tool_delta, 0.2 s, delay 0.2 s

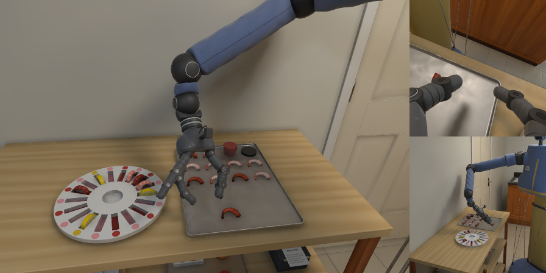R 21 481 549, 24 66 -71, -88 -15 -44, 94, tips 0 -35 175, 15 126 155, -15 37 178. Base. Camera 567, 2 49 87, 100 -3 0

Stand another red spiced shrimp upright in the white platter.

R498430531477527514499t500500500i500500500m500500500 B500500501
